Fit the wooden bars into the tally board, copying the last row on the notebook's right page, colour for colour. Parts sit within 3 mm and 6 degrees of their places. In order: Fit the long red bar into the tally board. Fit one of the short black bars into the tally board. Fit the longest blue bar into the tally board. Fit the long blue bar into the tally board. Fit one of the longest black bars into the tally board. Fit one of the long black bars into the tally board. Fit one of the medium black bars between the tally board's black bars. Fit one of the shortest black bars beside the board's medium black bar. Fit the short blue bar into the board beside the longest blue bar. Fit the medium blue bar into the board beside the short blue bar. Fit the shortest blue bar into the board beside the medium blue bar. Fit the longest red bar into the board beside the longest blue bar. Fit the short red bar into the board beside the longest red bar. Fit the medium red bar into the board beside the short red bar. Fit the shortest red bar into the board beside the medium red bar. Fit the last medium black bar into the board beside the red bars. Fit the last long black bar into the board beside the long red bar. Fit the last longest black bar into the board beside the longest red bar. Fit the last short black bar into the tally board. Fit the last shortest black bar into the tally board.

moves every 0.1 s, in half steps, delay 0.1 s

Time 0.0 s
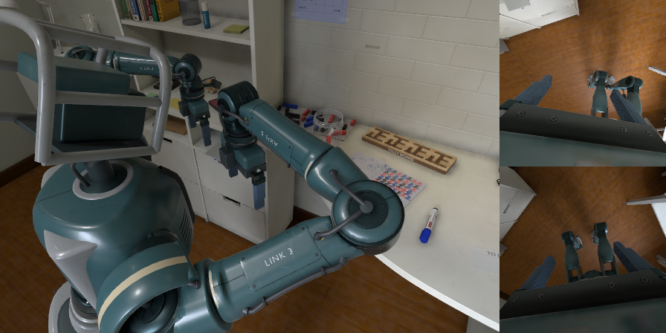C539 R489624382500600500549500413110e533584322 L452640462501600500549500413110e377583471

hold
R500496500 L500496500
R500486500e500486500 L500486500e500486500
R500474500e500472500 L500474500e500472500
R500462500e500462500 L500462500e500462500
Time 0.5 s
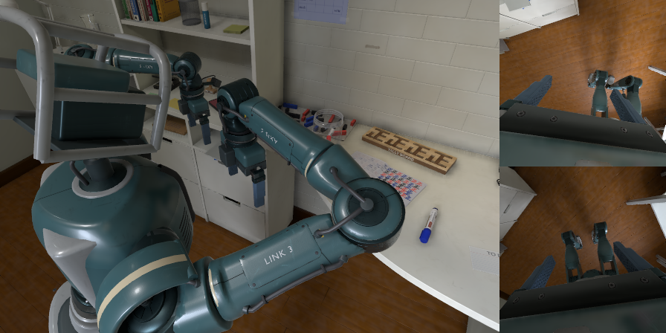C539 R489621382500600500549500413110e533581322 L452636462501600500549500413110e377580471

R500452500e498456500 L500452500e500458498
R500450500e498456500 L500450500e500456498
R500454500e500458500 L500454500e500458500
R500458500e500458500 L500458500e500458500
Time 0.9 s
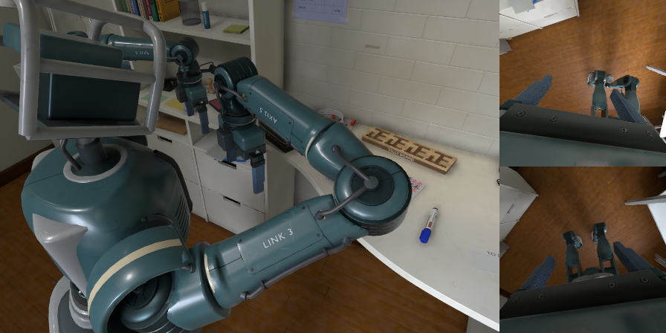C539 R489611382500600500549500413110e533571322 L452626462501600500549500413110e377571471

R500460500e500458500 L500460500e500458500
R500460500e500460500 L500460500e500458500
R500460500e500460500 L500460500e500458500
R500460500e500460500 L500460500e500460500
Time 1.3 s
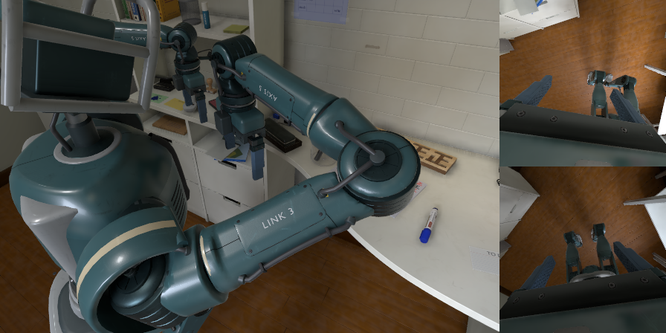C539 R489602382500600500549500413110e533562322 L452617462501600500549500413110e377562471

R500462500e500460500 L500460500e500460500
R500460500e500460500 L500460500e500460500
R500460500e500460500 L500462500e500460500
R500462500e500460500 L500462500e500462502
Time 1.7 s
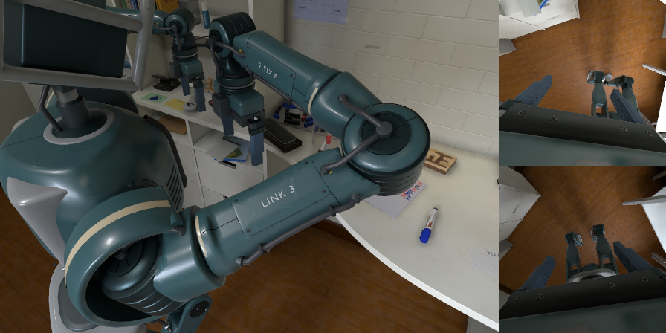C539 R489593382500600500549500413110e533554322 L452608462501600500549500413110e377553471

R500464500e502460500 L500464500e500462502
R500470500e502464500 L500470500e500462502
R500482500e502476500 L500482500e500474502
hold
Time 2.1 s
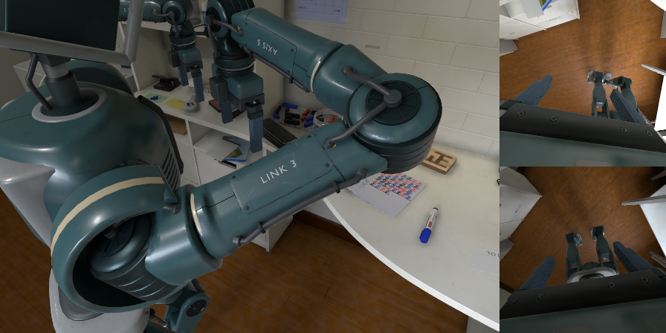C539 R489587382500600501549500413110e533546322 L452602462501600500549500413110e377546471

hold
hold
hold
hold
hold
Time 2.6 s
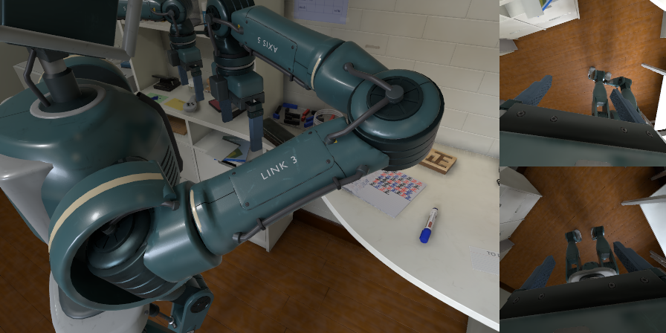C539 R489587382500600500549500413110e533546322 L452602462501600500549500413110e377546471

R496500501500502502500
R490500500501506506500
R482502500501510512500e501498494
R475502499500514518500e502498489
R467500501501518524500e503500487
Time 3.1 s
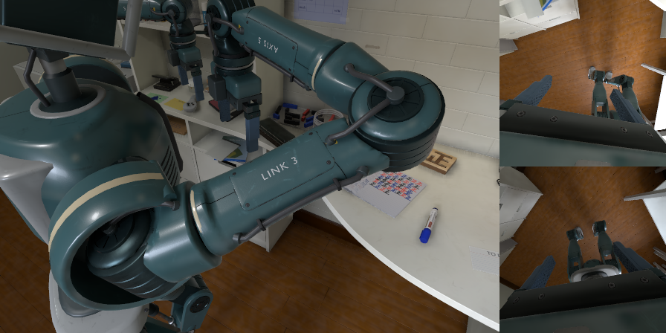C539 R486587382494600501544504410110e534546321 L452602462501600500549500413110e377546471

R457496502501524531500e505502485
R451492503500530537500e504502481
R446488506497536542500e503502479
R443480511494542546500e503498477
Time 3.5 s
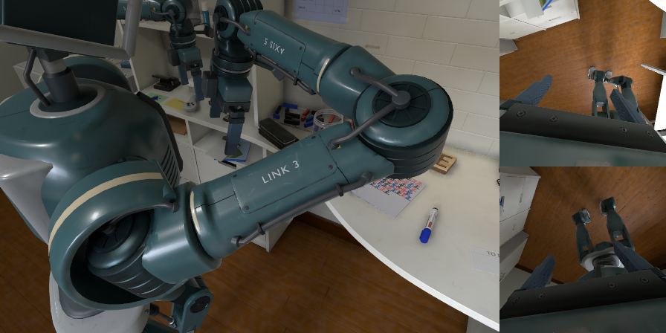C539 R476586382470595505524512404110e534546318 L452602462501600500549500413110e377546471

R442468515492548553500e504502474
R443456519489554558500e505504470
R449446526484558563500e505504468
R459436536481562568500e505504466
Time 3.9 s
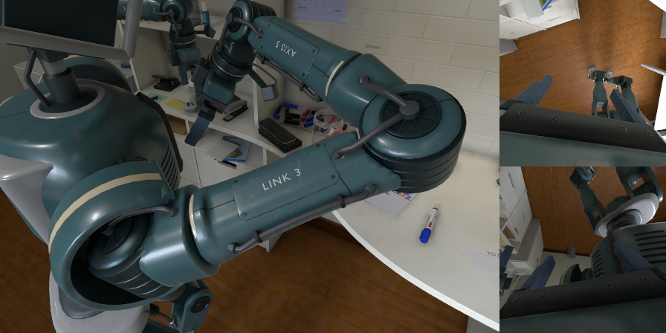C539 R464579386439577516482506402110e535546312 L452602462501600500549500413110e377546471

R473426545476568573500e504506464
R494418553471570578500e504506462
R516414560466572584500e504508462
R542414566463574588500e502508463
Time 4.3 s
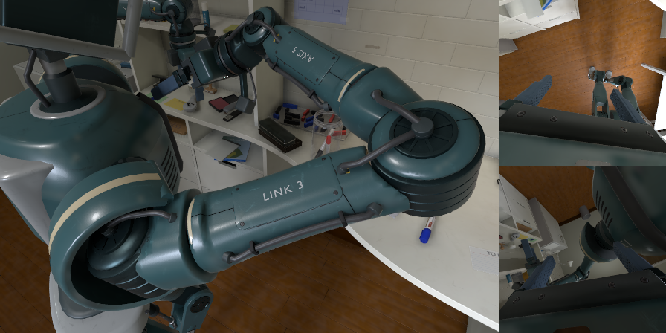C539 R460562396419542542444466425110e536547304 L452602462501600500549500413110e377546471

R569422568460574593500e501508459
R595434565459576598500e499508459
R620452559460576602500e498508457
R643474550460576605500
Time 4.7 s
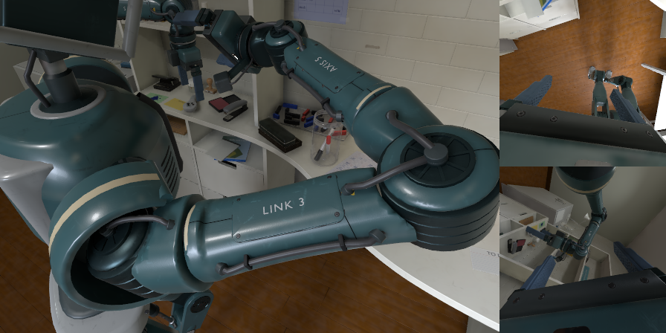C539 R477547410437506577460412475110e535549295 L452602462501600500549500413110e377546471

R659500533460576605500
R668526515463574607500
R667550493465576606500
R662574471468576604500e491506461
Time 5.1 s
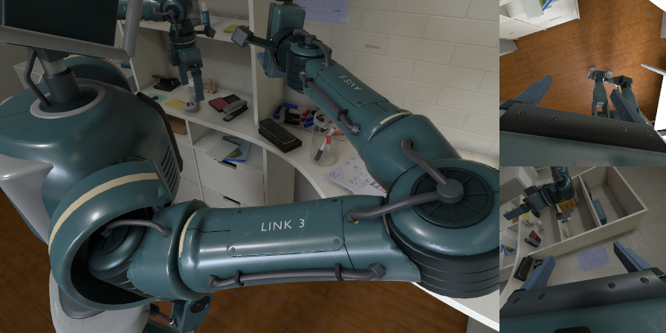C539 R511548416487501599534406505110e534551287 L452602462501600500549500413110e377546471

R647592450471576599500
R630606431472578595500
R611616413473576588500e490510465
R590618398474576582500e490510465
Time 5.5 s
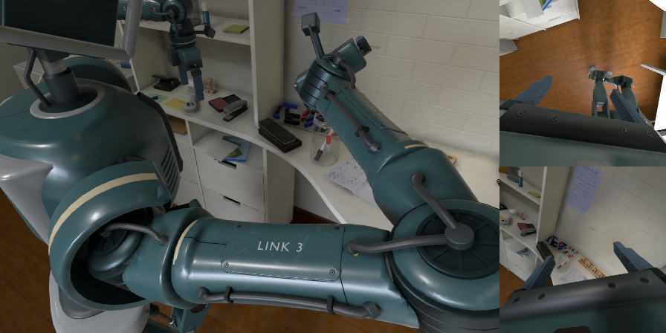C539 R541569403533530589587453484110e532554279 L452602462501600500549499413110e377546471

R569614388476574573500e491514467
R547610383474570565500e491516469
R530602380474566559500e489514470
R515590384475562553500
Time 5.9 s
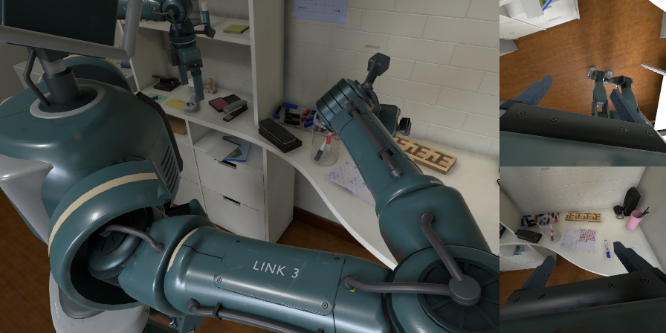C539 R555593379547567557581494441110e530557271 L452602462501600500549500413110e377546471

R501578389476556547500
R493566399476548540500
R488554410477542536500
R482544422480534529500
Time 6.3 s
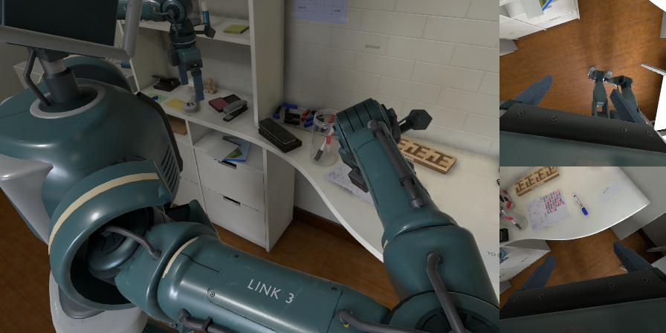C539 R554610356538589527551504414110e527560266 L452602462501600500549500413110e377546471

R481534437483528524500
R483524451488522519500
R488516464491516512500
R493510477494510508500
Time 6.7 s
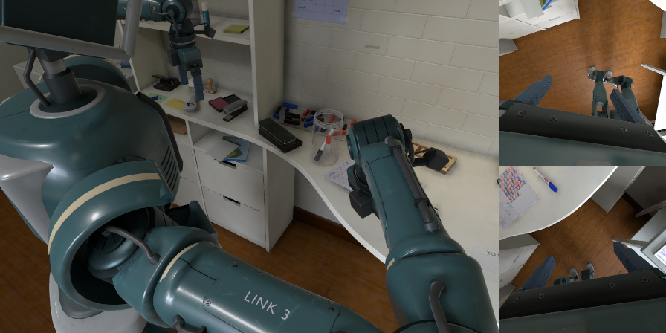C539 R551616343525596510533502405110e526562262 L452602462501600500549500413110e377546471

R496504491
hold
R500500500498500500500
hold
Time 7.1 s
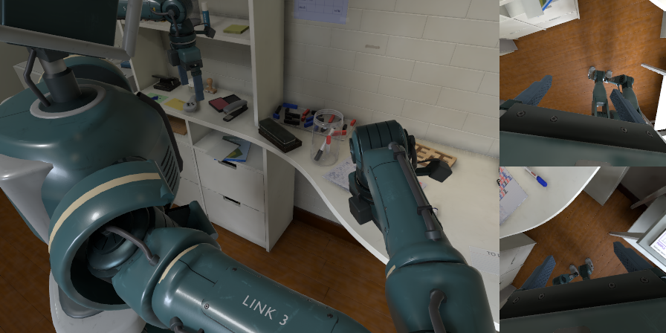C539 R550617341523597507530500404110e526563262 L452602462501600500549500413110e377546471

hold
B503501503
B510502510
B520505520
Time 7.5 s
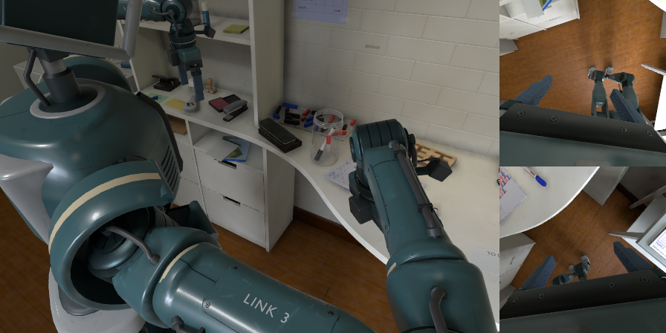C539 R550617342523597507530500405110e528562265 L451602462501600500549500413110e377546472

B530507530
B539510540
B546512548
B553515555
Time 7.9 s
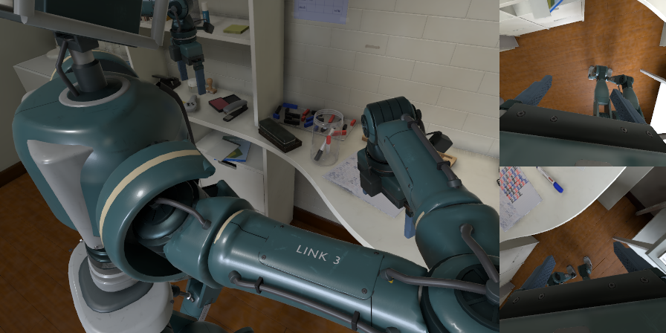C539 R561617364522597509539500408110e549562289 L451602474501600500558500418110e375546477

B558516560
B562518565
B565519567
B566519568
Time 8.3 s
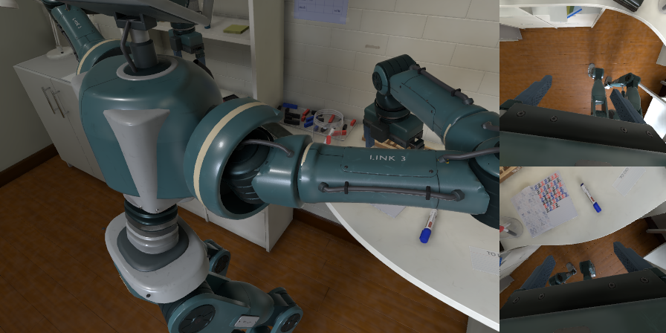C539 R574617409520597513556500417110e577562334 L445602497501600500572500431110e370546486

B565518568
B562518566
B559517562
B555515557
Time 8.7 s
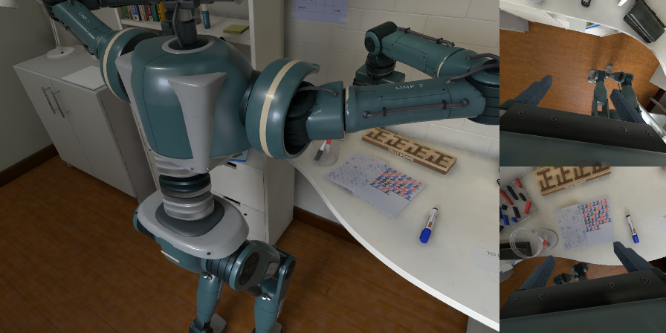C539 R579617459517597517571500430110e597562385 L435602519501600500584499446110e364546493

B549513550
B541511543
B533509534
B524506525
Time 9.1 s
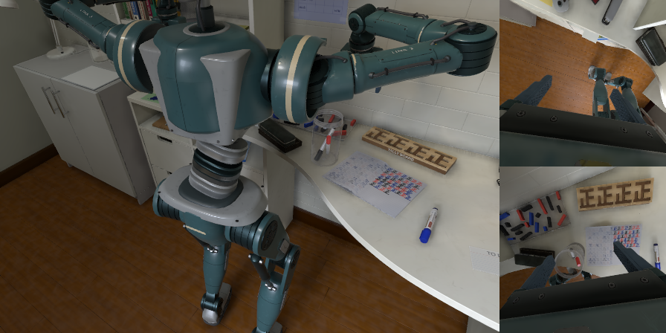C539 R576617496514597519581500441110e604562422 L425602534501600500591499459110e359546498

B514503515
hold
hold
hold
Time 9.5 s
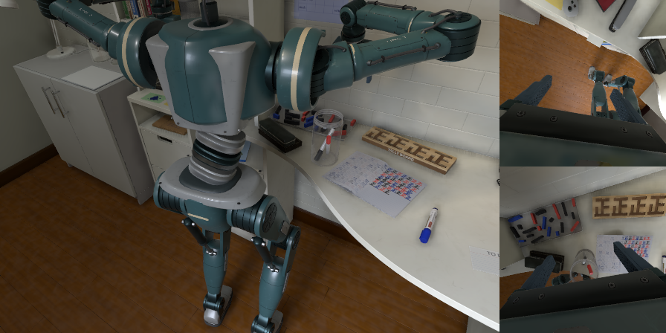C539 R574617505514597520583500444110e605562429 L422602538501600500593499463110e358546498

hold
hold
hold
hold
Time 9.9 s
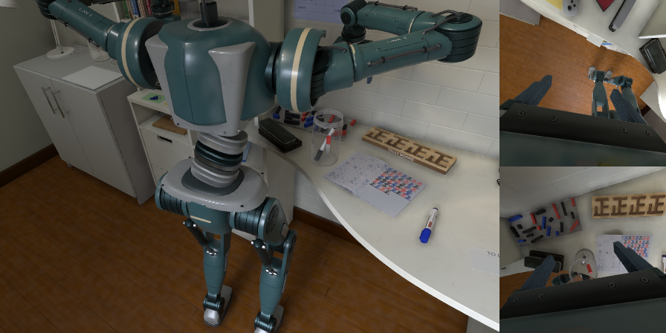C539 R574617504514597520583500444110e605562428 L422602537501600500593500463110e358546498

B502499500
B510495500
B521489500
B527485500
B523488500
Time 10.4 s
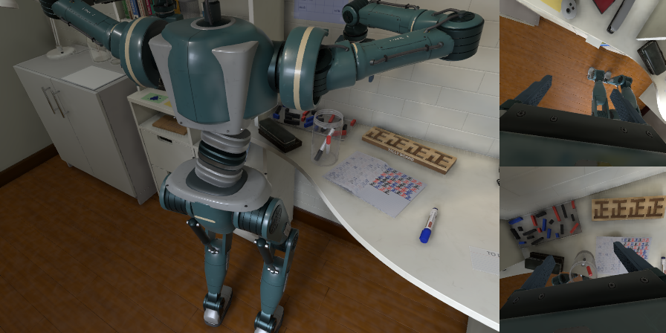C539 R579617508514597520583500444110e611562434 L427602541501600501593499463110e364546503

hold
hold
hold
hold
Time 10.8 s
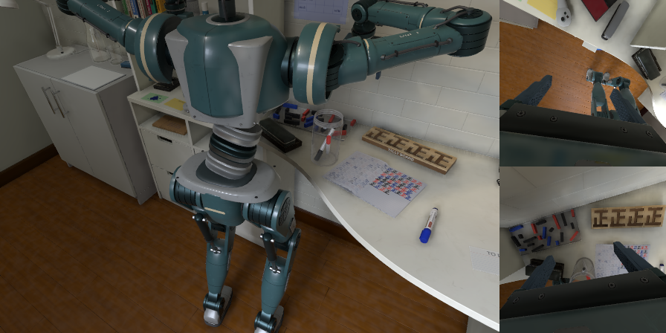C539 R583617512514597520583500444110e613562436 L430602545501600500593499463110e366546505

hold
hold
hold
R499516504498508502460
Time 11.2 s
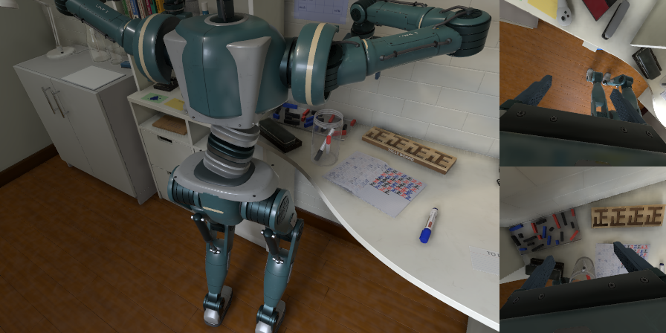C539 R583617511514597520583500444110e613562436 L430602545501600500593500463110e366546505

R496538509497518503460
R493566514493528506460
R490586519492538508460
R490596521490544510460
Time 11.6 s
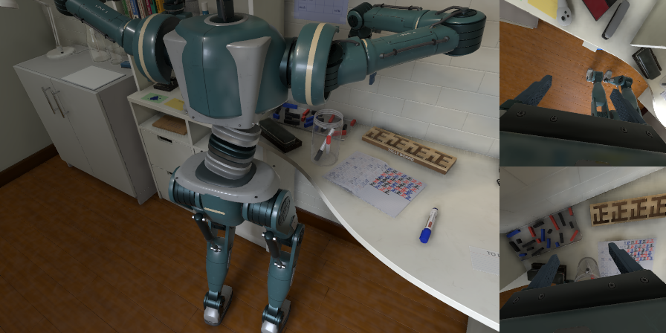C539 R582627514513598514573500432083e613565444 L431602545501600500593500463110e366546505

R491596523492544510460e490522556
R491596523492544512460
R490596521494544512460
R490594521494542512468
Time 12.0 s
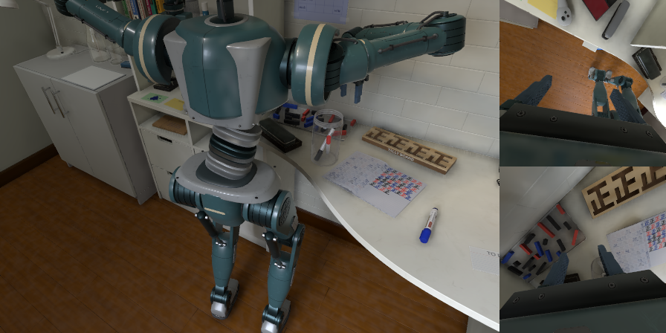C539 R580648519508600504546500411047e610572456 L431602545501600500593500463110e366546505

R492586518496540511500
R493564514498530509500
R496538509501518506500e494514512
R497520505
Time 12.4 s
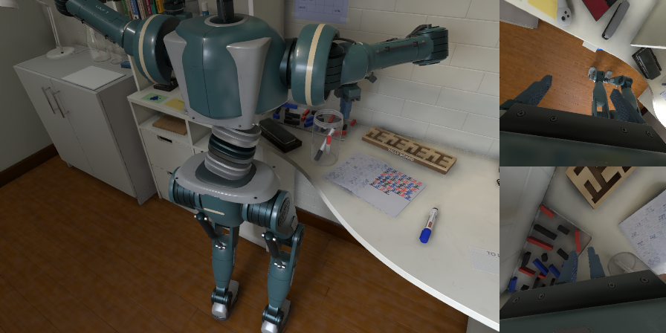C539 R578665522501600500522499402020e608579461 L431602545501600500593500463110e366545505

R498510500
R500504500500500500500
hold
hold
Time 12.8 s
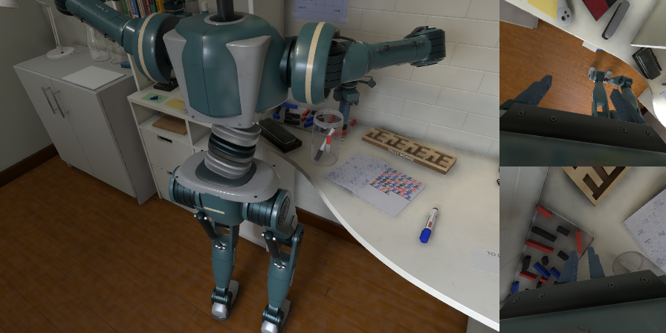C539 R578667523500600500520500402020e608579462 L431602545501600500593500463110e366545505

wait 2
R498510502500504500500
R497522505500510500500
R494538510500516500500
R492548512500518500500
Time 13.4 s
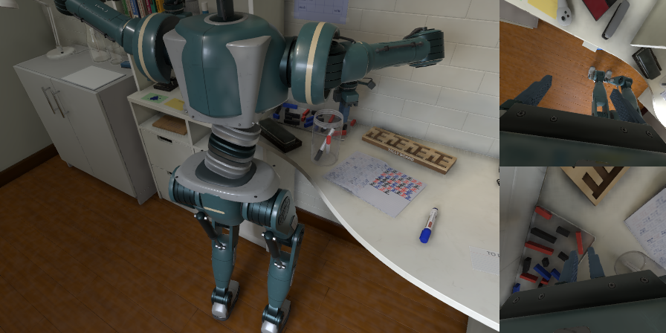C539 R577670524500600500515500401020e607582464 L431602545501600500593500463110e366545505

R494540510500514500500
R497524505500510500500
R500514502
R500508500
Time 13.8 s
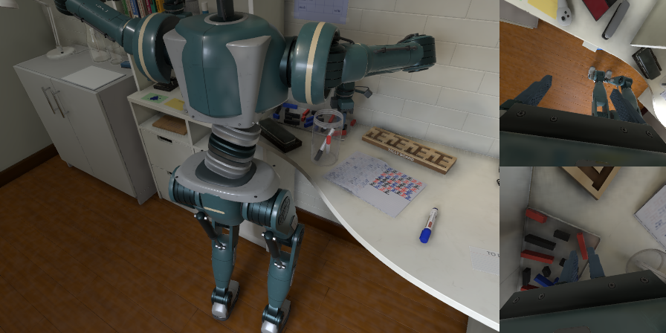C539 R576677525500600500505500400020e605586466 L431602545501600500593500463110e366545505

hold
hold
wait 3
R500510500
R498520500
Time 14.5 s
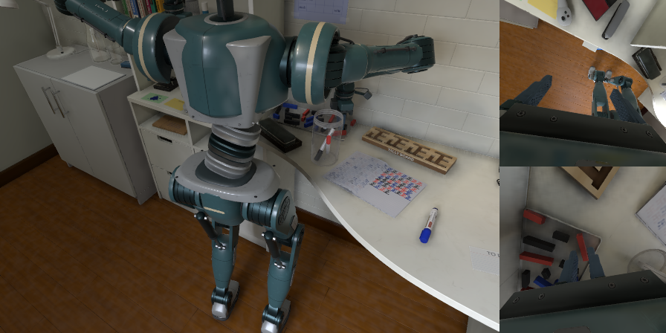C539 R576678525500600500505500400020e605586467 L431602545501600500593500463110e366545505

R498526498
R500524500e495506507
R500520500
R500512500
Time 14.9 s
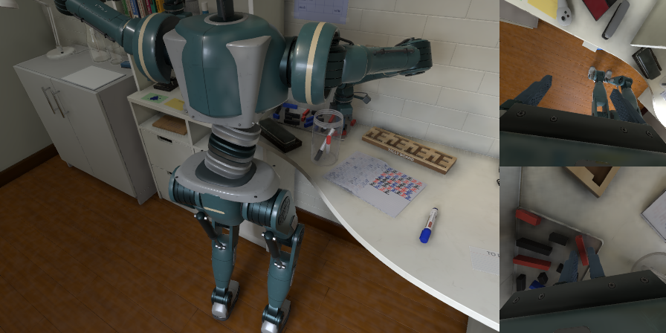C539 R576683525500600500505500400020e604588468 L431602545501600500593500463110e366546505

R500506500
hold
hold
R500500500500498500480
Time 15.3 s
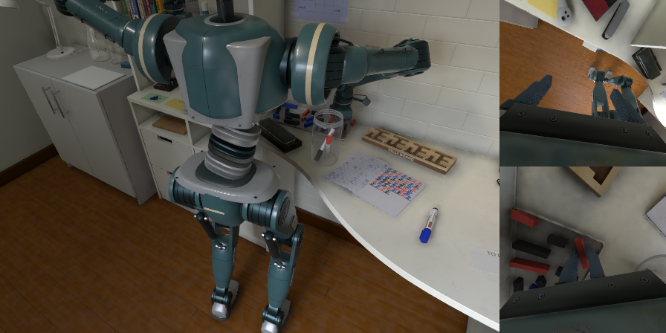C539 R576684525500600500505500400020e603589468 L431602545501600500593500463110e366546505

hold
R500500500500500500500
hold
hold
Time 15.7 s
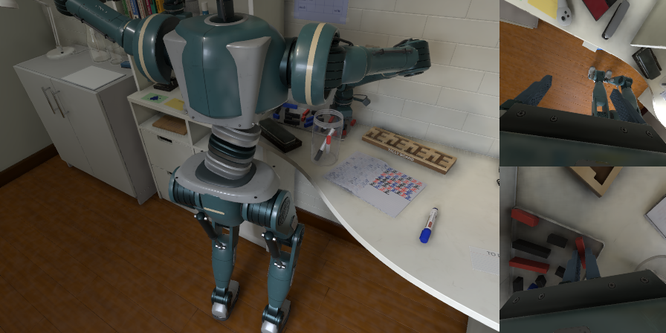C539 R576684525500600500506500400010e603589468 L431602545501600500593500463110e366546505

R500492500
R500482500
R500470500
R502464500
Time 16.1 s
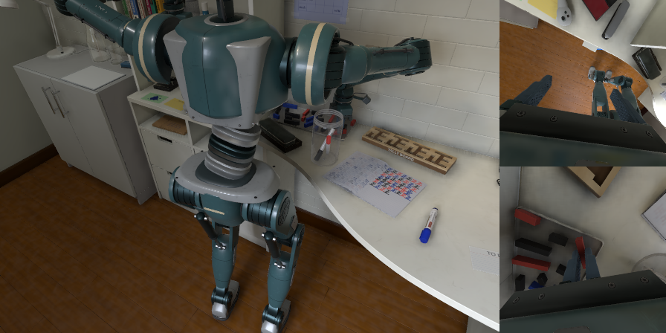C539 R576681525500600500506500400010e604587467 L431602545501600500593500463110e366546505

R515468494500506500500
R534474486500512500500
R559474472500520500500
R582474463500528500500e527478440
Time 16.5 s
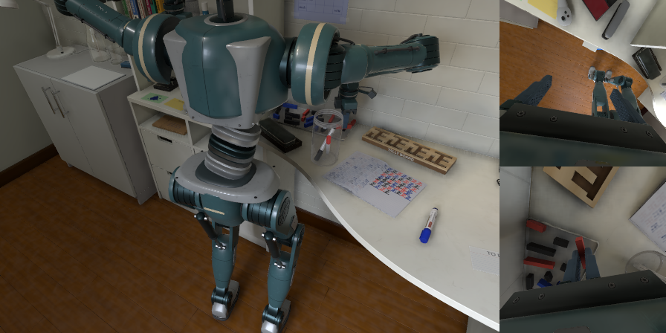C539 R583674522500600500497500400010e608584461 L431602545501600500593500463110e366546505

R593482458500534500500e525482437
R597494457498534500500e519490440
R598500455498534500500e515498441
R598500455500534498500e512498446
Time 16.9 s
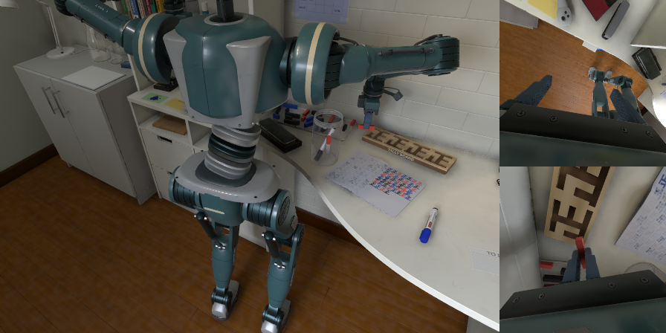C539 R604672513500600500472500404010e612581447 L431602545501600500593499463110e366545505

R598500455500534498500e509496451
R599500457500534500500e507500457
R597504457500534500500e504500470
R597506457500534498500
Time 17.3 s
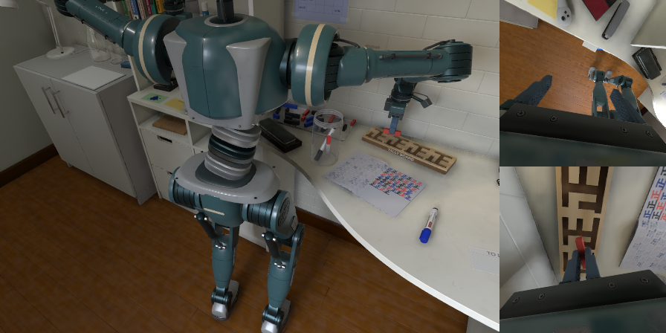C539 R625672503500600500449500414010e614581438 L431602545501600500593500463110e366546505

R595510458500534498500
R587512460500530498500
R565506471502522500500
R539504483500514500500
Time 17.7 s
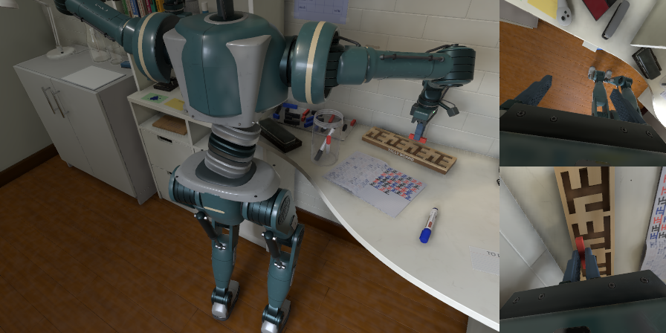C539 R643674495500600500431500427010e614583436 L431602545501600500593499463110e366545506

R519504492
R504506499
hold
hold
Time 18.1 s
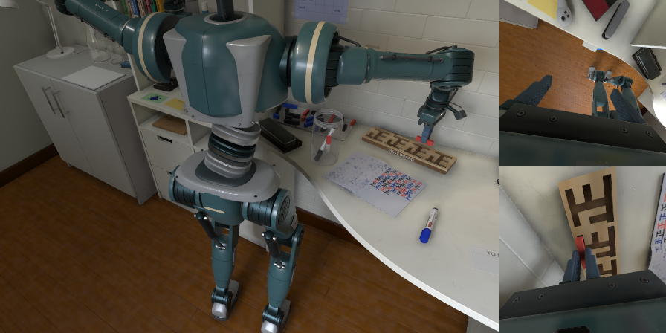C539 R645675494500600500429500429010e614584437 L431602545501600500593500463110e366545505

hold
hold
R500500500
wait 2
R498506500500502500500
R497514503
R498518502
R500520500
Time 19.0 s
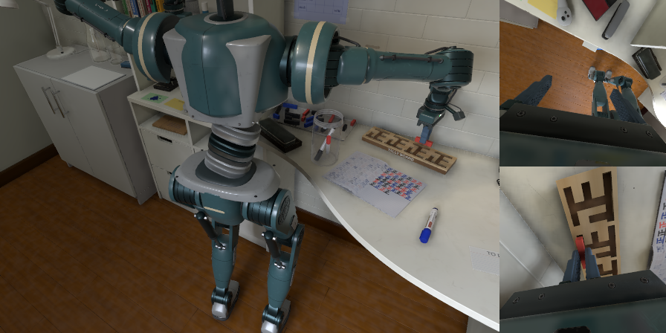C539 R644677495500600500429500430010e613585438 L431602545501600500593500463110e366545505

R500516500
R500512500
R500510500
R500510500
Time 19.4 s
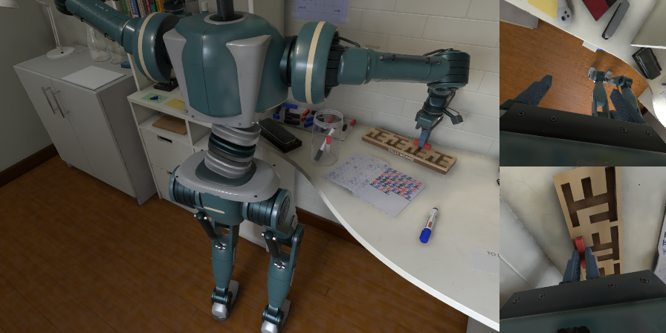C539 R645681494500600500429500430010e613586439 L431602545501600500593500463110e366545506

hold
hold
hold
R500502500500500500510
R500502500500500500504
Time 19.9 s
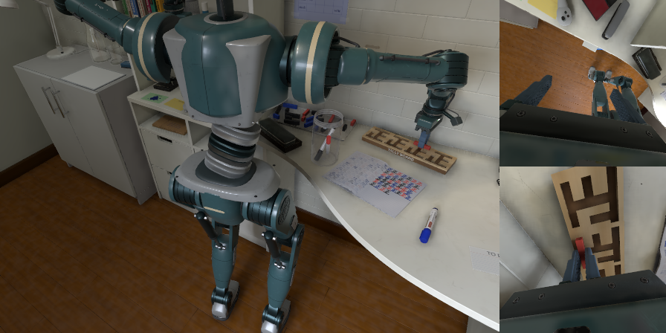C539 R644681495500600500429500430010e613586439 L431602545501600500593500463110e366545506

R500504500
R500506500
R500508498
hold
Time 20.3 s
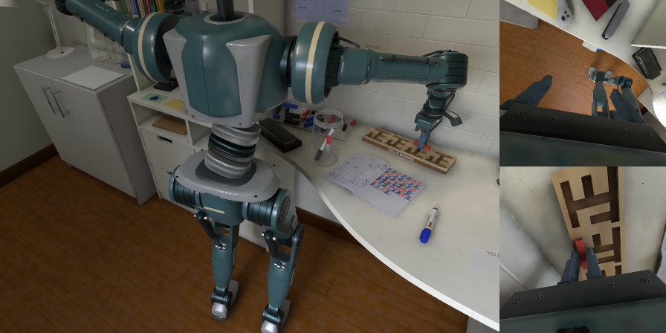C539 R644682495500600500429500430014e613587440 L430602545501600500593499463110e366545506

hold
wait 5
R500494498
R500482498
R502472500
